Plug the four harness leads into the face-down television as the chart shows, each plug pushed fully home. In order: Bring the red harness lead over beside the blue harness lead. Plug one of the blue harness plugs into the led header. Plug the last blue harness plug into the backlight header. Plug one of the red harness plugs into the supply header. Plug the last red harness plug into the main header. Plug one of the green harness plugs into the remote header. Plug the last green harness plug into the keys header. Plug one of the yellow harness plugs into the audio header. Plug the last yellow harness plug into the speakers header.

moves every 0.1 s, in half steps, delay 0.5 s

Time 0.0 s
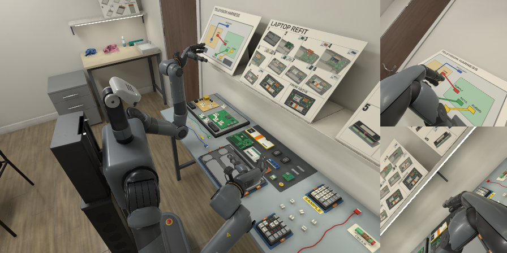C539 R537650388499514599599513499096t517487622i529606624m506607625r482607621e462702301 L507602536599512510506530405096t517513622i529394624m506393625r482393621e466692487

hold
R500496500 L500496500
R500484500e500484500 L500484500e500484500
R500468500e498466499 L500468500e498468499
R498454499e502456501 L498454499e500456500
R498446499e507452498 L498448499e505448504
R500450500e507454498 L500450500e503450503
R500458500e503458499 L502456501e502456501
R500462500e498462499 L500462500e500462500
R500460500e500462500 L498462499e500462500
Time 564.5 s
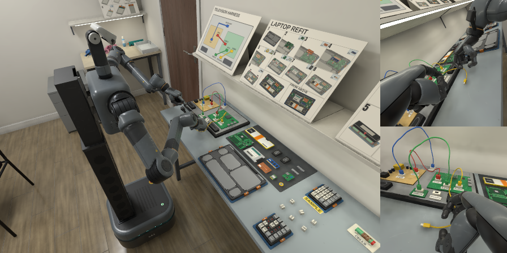C539 R491709512473586544592510538010t517528607i526565609m506544575r487540567e453670395 L464694547519595476407525526000t535423594i530390621m506460565r487462559e361624614

L524538462484484516500
L521534469488488511500
L514526479491492507500
L508516488494494504500
L504506495
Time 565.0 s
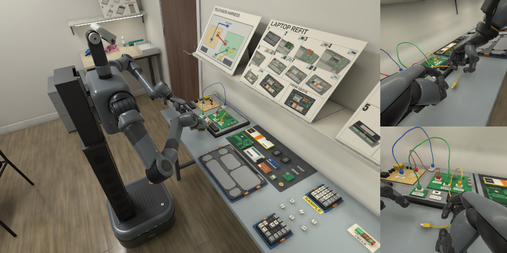C539 R491709512473586544592510538010t517528607i526565609m506544575r487540567e453670395 L470704532506591458400507502000t535423594i530390621m506460565r487462559e378640612

hold
L500500500500500500500
hold
L500502500
L500508500
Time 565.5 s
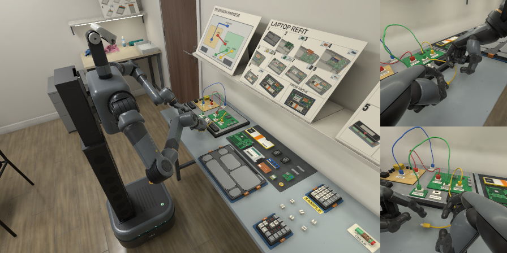C539 R491709512473586544592510538010t517528607i526565609m506544575r487540567e453670395 L473710527503588452400500494000t535423594i530390621m506460565r487462559e383648609

L501516498
L501520498
L498518499
L498514499
L496510499
L493506495
L491502495
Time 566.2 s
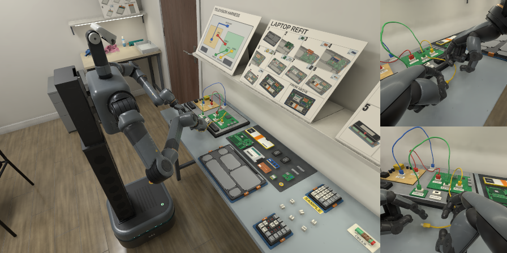C539 R491709512473586544592510538010t517528607i526565609m506544575r487540567e453670395 L474713526503588452400500494000t535423594i530390621m506460565r487462559e383649608

L491500495
L491502495
L492506493
L492506493
L493506495
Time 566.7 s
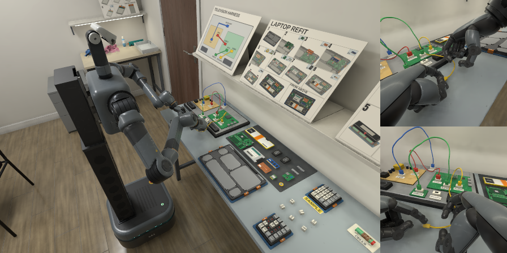C539 R491709512473586544592510538010t517528607i526565609m506544575r487540567e453670395 L473716526503588452400501495000t535423594i530390620m506460565r487462559e382652607

L495504496
L497502497
hold
Li500501500
hold
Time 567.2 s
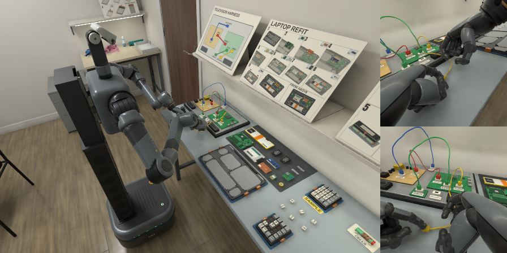C539 R491709512473586544592510538010t517528607i526565609m506544575r487540567e453670395 L470717524503588452400500494000t535423594i530390620m506460565r487462559e380654607

hold
R495508509500496500500
R490518518500492500500 Li500501501
R487528525500488500500
R483534530500488500500
R486532523500492500500
R491526514
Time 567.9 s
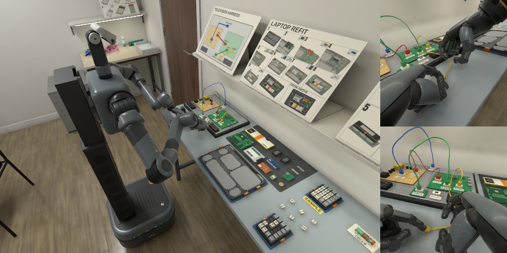C539 R491710512473586543592510538010t517528607i526565609m506544575r487540567e453670395 L470717524503588452400501494000t535423594i530390620m506460565r487462559e380655607

R493520508
R497516503
R497512501
R497510501
R497510501
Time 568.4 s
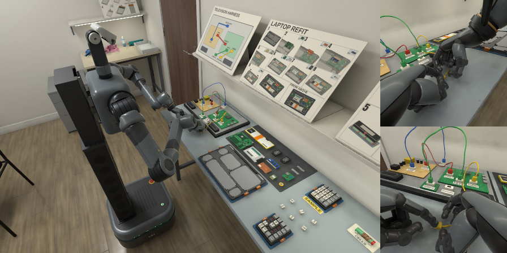C539 R487718518469586541588510546010t517528607i526565609m506544575r487540567e454674400 L470717524503588452400501494000t535423594i530390621m506460565r487462559e380655607

hold
Rr500500501 Li500500499
hold
R497508501t501503500i500497500
R497504503t501505500i500495500 Li500501500
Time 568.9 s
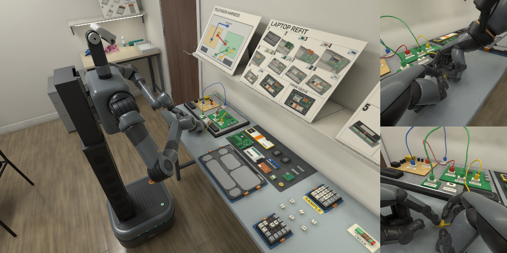C539 R487720519470586541588509546010t517528607i526565609m506544575r487540566e453676401 L470717523503588452400501494000t535423594i530390621m506460565r487462559e380655607

R494500504i499495500
Rt500502500i500495500 Li500500501
Ri500495500
Rt500501500i500500499 Li500501501
Rt500503500
Rt501506497i500492496m500500499r500500498
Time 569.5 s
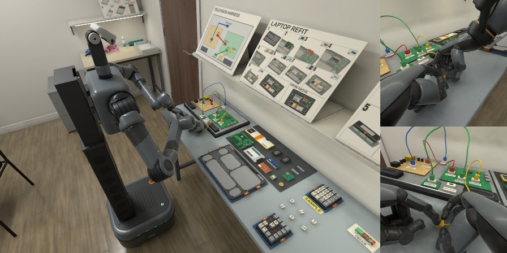C539 R487720519470587540588509546005t518532607i525561609m506544575r487540567e453676401 L470717523503588452400501494000t535423594i530390620m506460565r487462559e380655607

Rt502514492i499484491m500500497r500500497 L499500502
Rt503520488i498479486 L499494502
Ri498479486m500500497r500500497 L498482506e503478510
R498500499m500500497r500500497 L493458519505504498500i500500499
R498494499500498500500t504521488m500500497r500500497 L488436534510510491500
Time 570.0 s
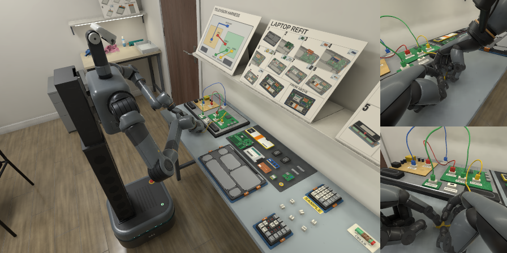C539 R486719519470586541588509546001t518534607i525558608m506544575r487540567e453676401 L470717523503588452400501494000t535423594i529390621m506460565r487462559e380655607

R501480498500494494500i498479485m500500497r500500497 L483428547513514486500i500499500
R503466497498490487500t503519490i498481487m500500497r500500497e514480490 L479430554519518483500i500499500
R505458493497486478500t503514493i499485491m500500497e519472488 L480446557521520482500
R506454494497484473500t502511495i499488493m500500497r500501497 L485462556519520481500
R505460498495482471500m500500497 L485470556519520481500
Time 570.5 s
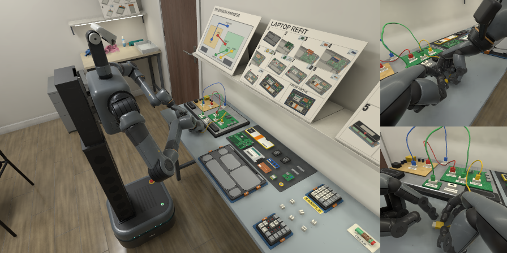C539 R487719520469586541588510546000t517534608i525557609m506544570r487540562e453676401 L469710527504589454400503497000t535423594i529391621m506460565r487462559e380650609

R503470503495480471500m500500497 L485470556522520480500
R501478509495480471500m500501498r500501499 L486472557522520480500
R500482511496482469500 L487476555520520479500
R500484511498482470500 L489478555520520479500
R500484511497480471500 L490480558521520482500
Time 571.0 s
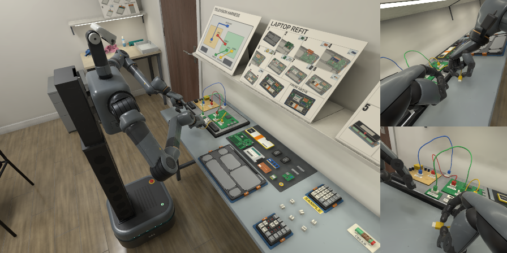C539 R488708518483592535581493558000t517534608i525556610m506544565r487541558e458670398 L464695544514595471404520518000t535423594i530390620m506460565r487462559e364627614

R501486509495480471500 L497484558521520482500
R499486508496482469500 L500490559520520479500
R501486509498482470500 L502494562520522479500
R499486510497482471500 L505496563522522480500
R500486511495482471500 L511498565522520480500
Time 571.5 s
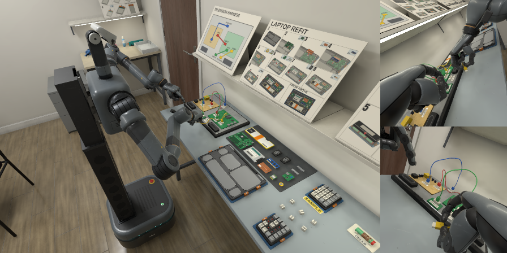C539 R489704520503595531566475571001t516534608i525556610m506545563r487542557e459668399 L461688559528595485414531539000t535423594i530390620m506460565r487462559e354617612

R500486511496480469500 L515504567519518481500
R500486511495480471500 L517508565520520479500
R500486511495482471500 L521510567520520479500
R499486510495482471500 L522512569522520480500
R500486511495482471500 L522514569522520480500
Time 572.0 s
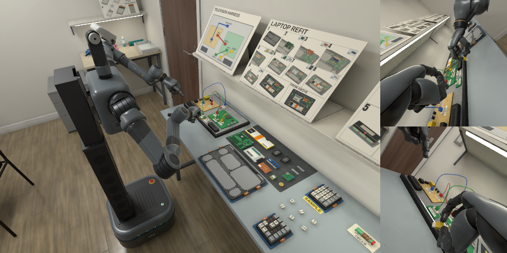C539 R490699523525592530543462582001t517534608i525556610m506545563r487542557e461667399 L462685576544590497431536562000t535423594i530390620m506460565r487462559e347614609

R506486513493480470500 L522512569520520479500
R512490513493480470500 L522512569520520479500
R523492512495480471500e521478507 L524512570522520480500
R531496513495480473500t503512494i499487492r500501500e521478507 L523512567521518482500
R540500514493480472500t502511495i499488493 L519510553516514484500
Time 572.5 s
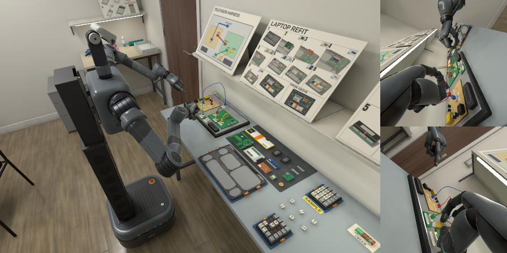C539 R491695526545583532515458589001t516534608i525556610m506545563r487542557e463665399 L468687596561579504452533581000t535423594i530390620m506460565r487462559e349618611

R544502513493480470500t502512494i499487492 L514508539512510489500
R544504513495480471500t503514493i499485490 L506502519506506494500
R542508513495480473500t504516491i499483488 L501500504
R534518512497480473500t504518490i499482486
R524528510497482473500t504521488i498480484
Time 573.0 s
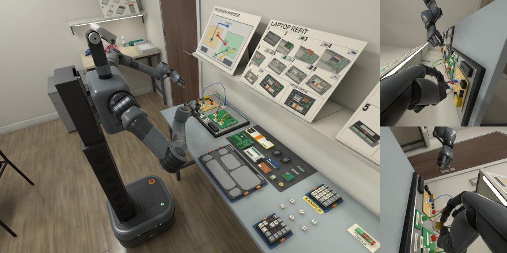C539 R497693530560570538486463592001t517534608i525556610m506545563r486543557e468661401 L475690614575566505474524594000t535423594i530390620m506460565r487462559e357627613

R513526505497488480500t505522487i499478483
R506516502498492489500t504521488i498479484
R502510501499496496500t504517491i499483488r500500499
Rt503512494i499487491m500500499r500501498
Rt503511495i499488492r500500499
